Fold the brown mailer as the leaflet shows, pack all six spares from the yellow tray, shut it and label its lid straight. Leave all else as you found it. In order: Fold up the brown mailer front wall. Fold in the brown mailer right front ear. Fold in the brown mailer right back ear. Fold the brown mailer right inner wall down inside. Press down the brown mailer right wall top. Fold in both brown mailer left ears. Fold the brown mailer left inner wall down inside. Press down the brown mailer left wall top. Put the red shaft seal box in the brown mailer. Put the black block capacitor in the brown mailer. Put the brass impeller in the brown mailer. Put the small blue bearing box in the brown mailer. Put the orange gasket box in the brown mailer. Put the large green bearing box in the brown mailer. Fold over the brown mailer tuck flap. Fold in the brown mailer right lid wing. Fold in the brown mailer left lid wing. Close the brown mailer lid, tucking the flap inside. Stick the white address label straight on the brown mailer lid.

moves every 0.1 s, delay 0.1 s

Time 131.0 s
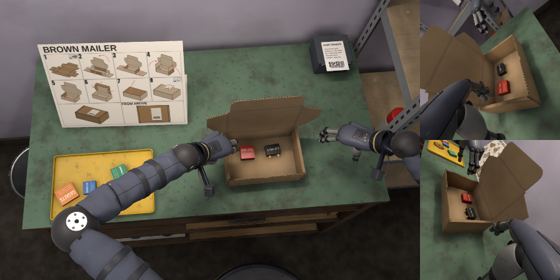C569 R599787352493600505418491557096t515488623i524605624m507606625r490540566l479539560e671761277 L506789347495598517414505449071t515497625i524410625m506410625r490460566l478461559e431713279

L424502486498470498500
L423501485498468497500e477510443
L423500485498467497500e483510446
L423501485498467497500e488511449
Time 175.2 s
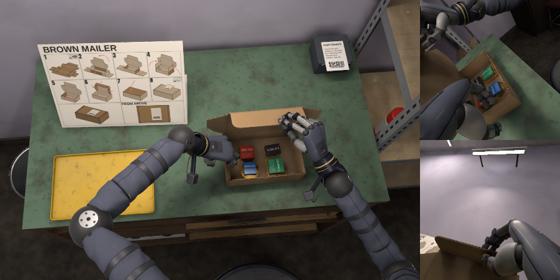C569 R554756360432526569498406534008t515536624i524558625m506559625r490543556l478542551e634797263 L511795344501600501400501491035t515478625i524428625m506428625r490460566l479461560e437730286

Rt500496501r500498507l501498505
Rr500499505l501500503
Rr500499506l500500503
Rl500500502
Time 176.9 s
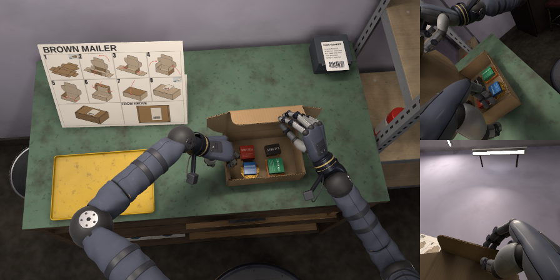C569 R554756360432527569498406535019t515530625i523563625m506564625r490540566l478540559e634797263 L511795344501600501400501491035t515478625i524428625m506428626r490460566l479461560e437730286

R505480471484500499500i500509500 L497482501498498500500
R514487478478504503500e514494499 L489479503497488495500m500499500
R522498492474509507500m500501500e501499498 L480484504495477491500m500505498
R525504500472511508500 L474489505493473488500m499506498
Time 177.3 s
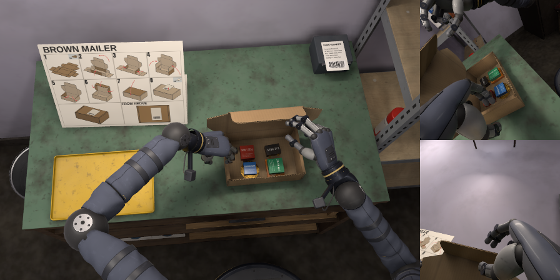C569 R560752351435544562505421561035t515522625i523572625m506572625r490540566l478540559e639795262 L507788345508600497404507473037t515478625i524428625m507424627r490460566l479461560e432728281

R525505503472512508500 L474490506493473488500m500504498
R526505504472512508500 L475490506493472488500m500502499e483497474
R527506503472511508500 L476489505494472488500e484496473
R527505502472511508500 L475489504494473488500e485495473
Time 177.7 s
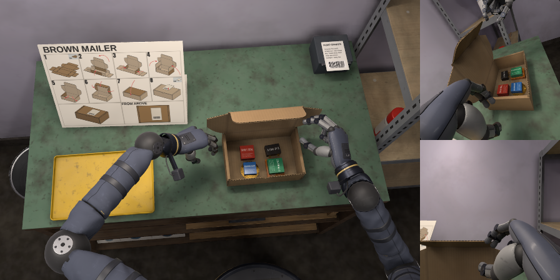C569 R569754352437558552523450583035t515522625i523572625m506572625r490540566l478540559e636796264 L498784347526596494422517440035t515478625i524428625m507428625r490460566l479461560e426727272

R526505503472512508500 L477490505494473488500
R526506504471512507500 L487491510493473488500
R525507507474510506500 L496492514493473489500
R522513518484503503500 L501493516494474489500
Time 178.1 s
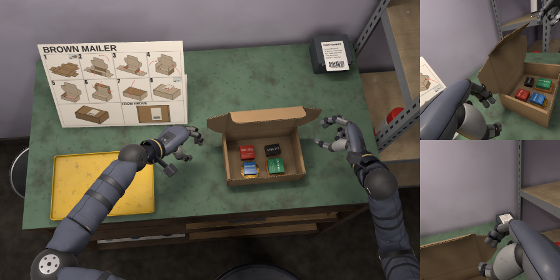C569 R582758353437569534544495590035t515522625i523572625m506572625r490540566l478540559e632792278 L491779351546589500461520410035t515478625i524428625m507428625r490460566l479461560e421724262

R517517528494497501500e504496503 L502493515494475489500e502480504
R513517529499495500500e509496499 L502494512494478491500e504476507
R511515525500496500500 L501494511495481492500e504484507
R510514523500496499500 L502496509496482492500e502500504
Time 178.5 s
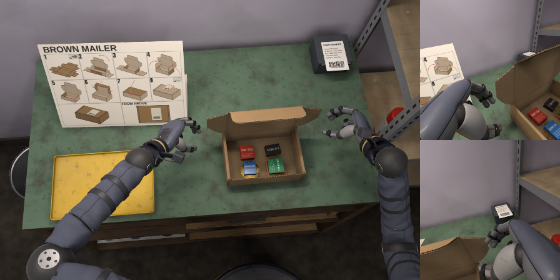C569 R588765364434570527538501592035t515522625i523572625m506572625r490540566l478540559e635790279 L492776357556582510495516401035t515478625i524428625m507428625r490460566l479461560e422717264

R511516527500495499500e503498502 L502495511495480492500e499516500
R513518532500495500500e505493506 L500493514494476490500e500523501
R510515525500496500500 L499492516494473489500
R505507511 L502491516494472488500
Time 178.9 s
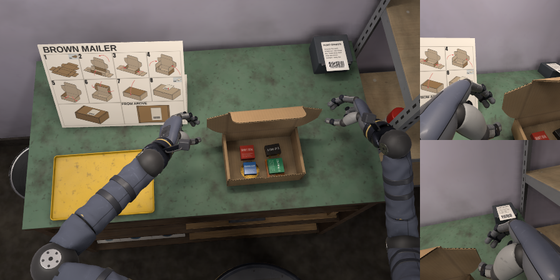C569 R592772376433571521531502595035t515522625i523572625m506572625r490540566l478540559e637787281 L493773363562575524530506405035t515478625i524428625m507428625r490460566l479461560e422724265

R502501502 L502493512496479491500
L501497505498490496500
hold
hold
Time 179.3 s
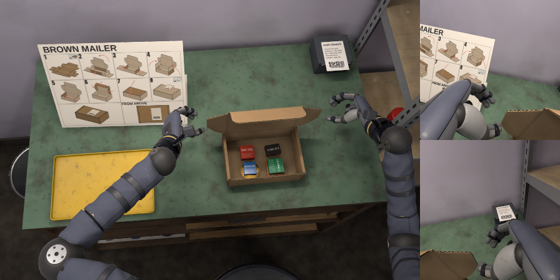C569 R593772376433571521531501595035t515522625i523572625m506572625r490540566l478540559e637787281 L493771367562571533548499412035t515478625i524428625m507428625r490460566l479461560e424727268

hold
hold
R500499499
R500499498 L500501499
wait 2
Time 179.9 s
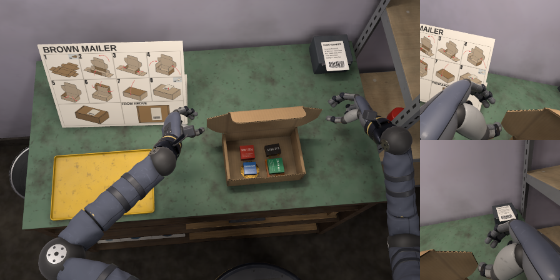C569 R593772376433571521532501595035t515522625i523572625m506572625r490540566l478540559e637787281 L493771367562571533548499412035t515478625i524428625m507428625r490460566l479461560e424727268

R499500500t500502500m500499500 L502500500t500499500m500501500
R490499499t500506500i500491500m500491500 L510499502t500491500i500508501m500510500
R481499498t500506500i500488500m500489500 L519499503t500489500i500511501m500511500
R477500498t500506500i500493500m500495500 L523499503501501500500t500497500i500501500m500502500
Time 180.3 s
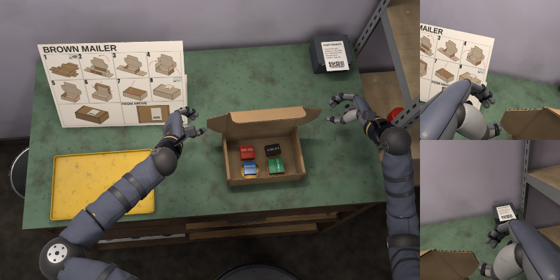C569 R590771376433571522532501595027t515525625i524568626m506567626r490540566l478540559e635788282 L496771367562571532547499412025t515473625i524432626m507434626r490460566l479461560e425727270

R479500498t500505500i500496500m500496500 L521500503t501490497i499504498m499504498r500500499l500500499
R487499498t500505500 L513500502t500498499i500504499m500502499r500500501l501500500
R495499499t500504499i500497499m500496499 Lt500492498i499509499m500506499r500500499l500500499
Rt500502500i500499500m500499500 Lt501488496i499509498m500507498r500500497l500500497
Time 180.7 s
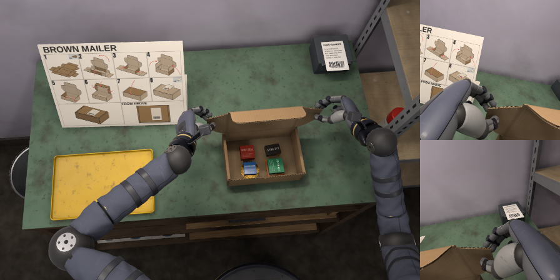C569 R583771375433571521532501595014t515532625i524561625m506561625r490540566l478540559e631788283 L503771368563571533547499412012t516466623i523439625m506439624r490460566l479461559e428729274

Rt500504500i500496500m500496500 Lt499502501i500501501m500501501r500500501l500500501
Rt500504500m500496500 Li501501501m500498501r500500502
Rt500505500i500495500m500495500 Lt499508502r500500502
Rt500505500i500495500m500499500 Li500504500
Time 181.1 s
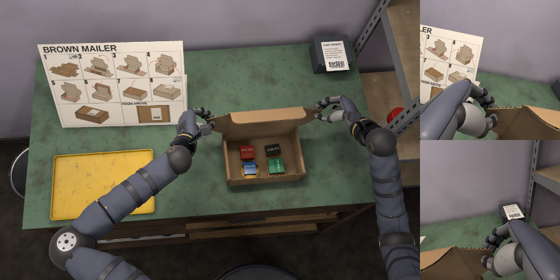C569 R583771375433571521532501595006t515536624i524557625m506557625r490540566l478540559e631788283 L503771368563571533547499412009t515466624i524443625m506440625r490460566l479461560e428729274

Rt500503500i500495500 Li500504500
Rt500501499i500497500m500498499 Li500505500
Rt500508497i499498498m500493497r500500499l501500500 Lt501497500i500501500m500501500l500500499
Rt501515494i498495497m499490496r500500497l501500498 Lt501489497i499503498m500505498r500500498l500500498
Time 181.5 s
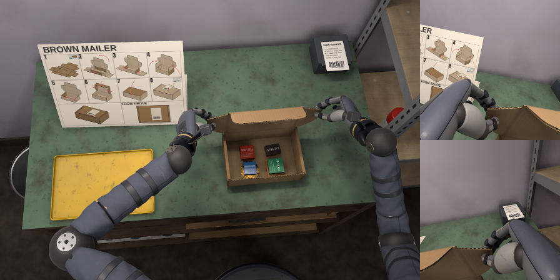C569 R583771375433571521531501595002t515538625i524553626m506557626r490540566l478540559e631788283 L503771368563571533547499412010t515468624i524448626m506439625r490460566l479461560e428729274

Rt502520492i498493496m499489495 Lt502482495i498507497m499509497r500500497l501500497
Rr500500497l501500497 Lt502483494i498508497m499508497r500500497
R501500500500501500500r500500497 L501500499500499500500i498508497r500500497l501499497e500496501
R500500498500508500500l500500498 L502500498500492500500t502487495i498509496m500507497r500500497
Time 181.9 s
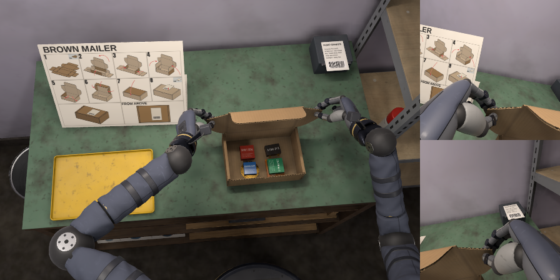C569 R583771375433571521531501595000t515540624i523552624m507555625r490540562l479540556e631788283 L503771368563571533547499412000t515460622i523449625m506444624r490460563l479461557e428728274

R499500496500515500500i499494498r500500497l500500498 L503500496500485500500r500500497l500500498
R497500495500518500500l500500498 L504500495500481500500t502486495r500500497l500500498
R497500495500519500500r500501497l500501498 L505500495500480500500l500500498
R496500495500519500500e484504497 L506500495500480500500m499508497r500499497l500499498
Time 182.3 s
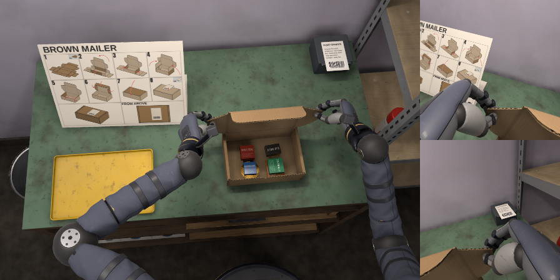C569 R583771374439571535551501586000t514540624i523551624m507556626r490540559l479540554e625792281 L504771367554571546565499424000t514460622i523449625m506443624r490460560l479460554e431731279

R494500493500519500500t504517493m499488493r500501498l500501498e492500500 L507500494500481500500
R493500490500519500500e494499503 L509500492500481500500m499510495l500499498
R491500488500518500500e494498505 L512500489499482500500r499499499
R485500484500513500500t505516494m498486493r499501499l500501499e495497505 L519500485499487500500t505488496
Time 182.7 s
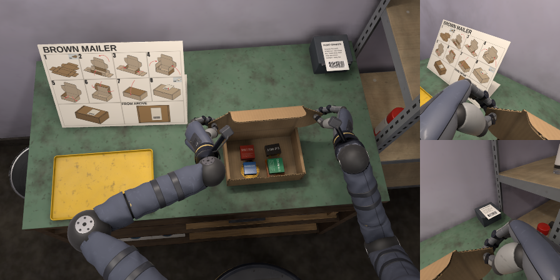C569 R582771371452571552573500568000t514541623i523552625m508558626r490541557l478541552e622792281 L505771365538571559584500446000t513459622i523449625m506442625r490459557l478459552e438733287

R479500480499506500500e499496505 L525501484500493500500
R473502481t504514494i498491496r500502499e494498504 L530502487500498500500i497511496m500508497r500499499
R471505486500499500500t503515494m498491496e484505497 L531505490500501500500t502487495i497513495m500504499
R481511483505498501500e493513480 L522512486505502500500i497512495m501500500r500499499
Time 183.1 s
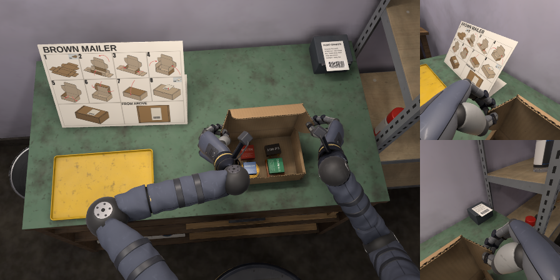C569 R575771364457571556580500561000t517541624i524555625m507552624r490542556l478542551e621791282 L513771359532571563589500455000t517461623i524446626m505448622r490458557l478459551e445735293

R492518478511498501500t499519493i497490497m499497499e511518464 L511518479511502501500t497486494m500500499e504523498
R497523475513498501500e522518457 L508524475513502501500e501537490
R499527477513498501500e525514455 L507527477513502501500e501544485
R499529481513498501500t497518493i498487495e525509455 L505529480513502502500e502545480
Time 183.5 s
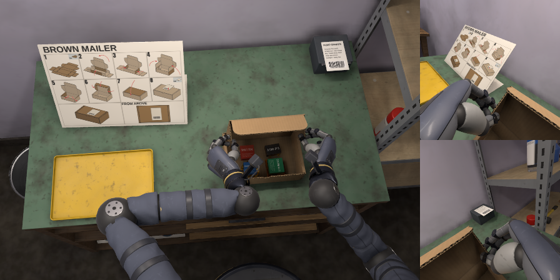C569 R572776354457560568580491559000t519540624i524557627m506552624r490543556l478542551e626799265 L518776350531559575589509456000t519461623i524443627m505449621r490458556l478459551e448749291

R499531483513498501500e524505457 L504531482513502502500e502544477
R500533486513498502500e522503461 L504533485513502501500e502542474
R499532489512498502500e517501467 L503532489512502501500t497490496i498512496m500501500e502538474
R498522494507498501500t497517493 L502522493507502501500t499496499i499504499e502523482
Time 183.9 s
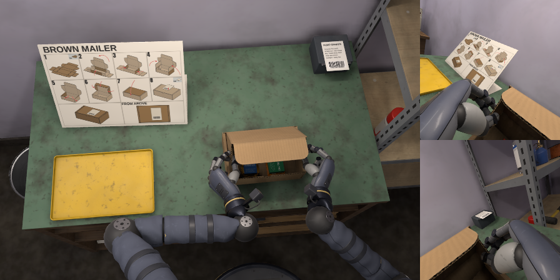C569 R573787347456543579580480556000t518540624i524557626m506552624r490543556l478542551e635800248 L518787343530543585589520459000t518462623i524443626m505449621r490458556l478459551e449766280

R497510498 L502510498502502501500t501500500i500499500m500499500
Lt501502500i499498500m500498500
R497503501499498499500 Lt500503500i500497500m500496500
Rt497518493m500497499 L501502501t500504500i499497499m500495500
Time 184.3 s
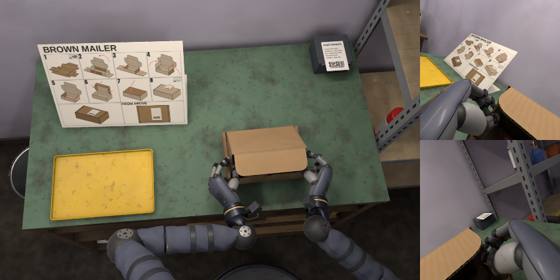C569 R573790346455539581580478555000t518539624i525557626m506552624r490543556l478542551e635800246 L518790341530539587588523459004t519463624i524440627m505448621r490457556l478459551e449768279

Lt498510500i500488499m500488502r500500503l500500503
Lt497509501i500487499m501488503r500501504l500501503
Li500492499m501490503r500502507l501502506
Lt498503501i500501500r500501504
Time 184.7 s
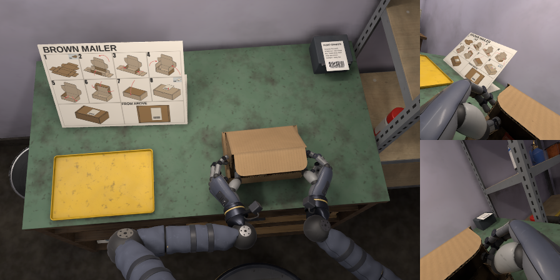C569 R573790347455539581580477555000t518539624i525557626m506552624r490543556l478542551e635800247 L519791342531540586588523458026t517473624i524428626m506435624r490458559l478459554e449768279

Rt496518493i497487495m500498499 Li500504500m500497501r500500503l500500503
Lt499501500r500500502l500500502
Lr500501503
Lr500500502
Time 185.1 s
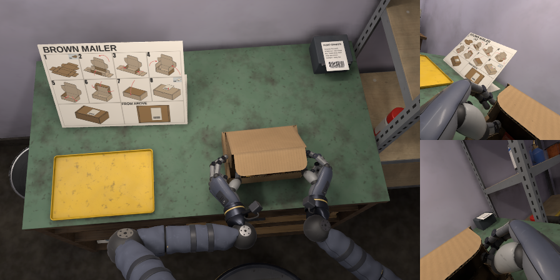C569 R573790347455539581580477555000t518539624i525557626m506552624r490543556l478542551e635800247 L519791342531540586588523458029t515475625i524431626m506431625r490459564l478460558e449768279

Lr500500502l500500501
Lr500500501
Rt495518492m500499499
hold
L499500501
hold
L499500500
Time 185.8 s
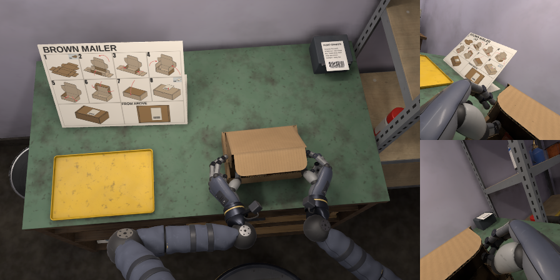C569 R573790347455539581580477555000t517539624i524557626m506552624r490543556l478542551e635800247 L518791342531540586588523458029t515475625i524431626m506431625r490460566l478461559e449768279

hold
hold
Rt494518492i497486494m500499500 L498500482495508502500e485501482
L494499468489515505500t500504500i500497500m500496500e468498465
Rm500500501 L475492473481515507500t500512500i500488500m500488500
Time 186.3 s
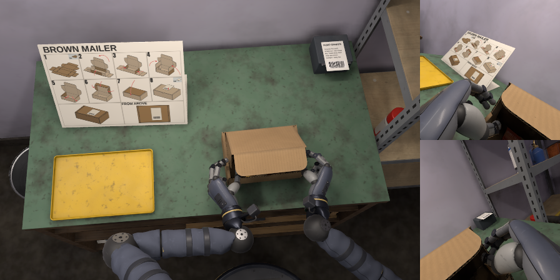C569 R573790347455539581580477555000t517539624i525557626m506552624r490543556l478542551e635800247 L518791335538548579582522447031t515476625i524430626m506430625r490460566l478461559e442768271

L460484489476514510500m500488500
L470468502485520514500
L489456508499527517500
L499451511506531518500
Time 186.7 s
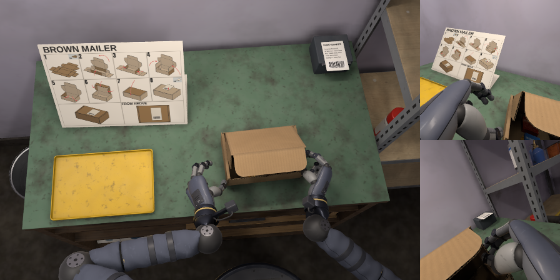C569 R573790347455539581580477555000t517539624i525557626m506552625r490543556l478542551e635800247 L507780332545570555558524422053t515487625i524419626m506419625r490460566l478461560e424746260

L504454511508532519500t500501500
L519465507508532519500e493470497
R499503500 L535476503508532518500e503481515
L545483502508531517500e510487528
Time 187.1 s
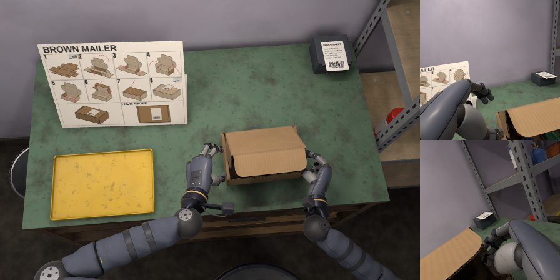C569 R573790347455539581580477555000t517539624i525557626m506552625r490543556l478542551e635800247 L512765335547577543514541410054t515488625i524419626m506418625r490460566l478461560e420734256

L547488503507528516500e514486536
L550495505506523514500
L554502508504518510500
Rt493517493 L556506509503515508500
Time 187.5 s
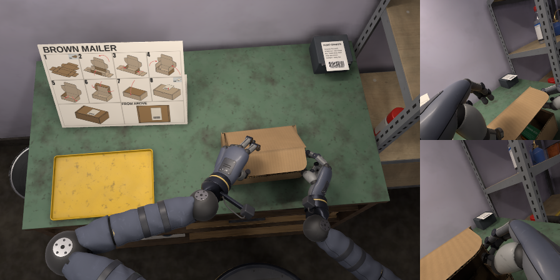C569 R573790347455539581580477555000t517539624i525557626m506552625r490543556l478542551e635800247 L533762335544584533470548418054t515488625i524419626m506418625r490460566l478461560e426729272

L551507508504513508500t500502500i500498500m500499500e537498544
L531512506503508505500e524500526
L510515505m500499500e509509508
Rt494517493m499494496 L499517503504500500500e500518498
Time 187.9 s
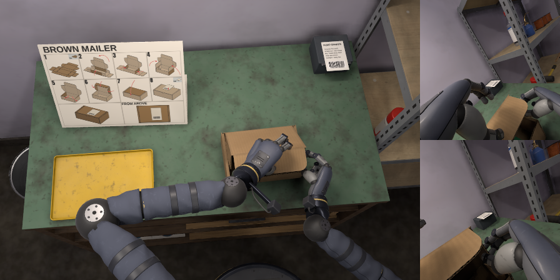C569 R573790347455539580580478556001t517539624i525557626m506552625r490543556l478542551e635800247 L551767339541587529453547426057t515489625i524417626m506418625r490460566l478461560e440730289

Rt495513495i497490497m499495497 L498514502508500500500
Rt498504498i499497499m500499499 L500509502
Rt500499500i500501500m501502501 L500503501502499500500
Rt500498500i501502500m501503501
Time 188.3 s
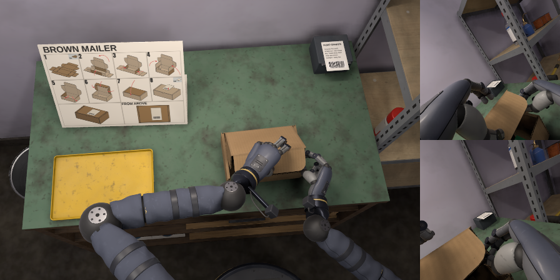C569 R573790347455539580580477556002t517537624i524558626m506552624r490543556l478542551e635800247 L550771340540584536453552429058t515490625i524417626m506417625r490460566l478461560e440736288

Rt500497500i500503500m500505501
Rt499496500i500504500m500505500 Lt499499499
Rt499489500i501511499m500514500r500498504l500498504
Rt499490500i499512499r500499504l500499503
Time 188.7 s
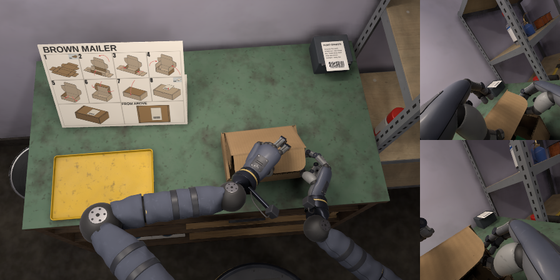C569 R573791346454540580579477557015t516532624i525564626m507560625r490542557l478541552e636800247 L550771339540584536453553429057t515489624i524417626m506417625r490460566l478461560e440736288

Rt499493500i499506500r500498507l501498506 Lt499500500
Rt499497500i499500500l500500503
Rr499500503l500500503
Rr500500502l500500502
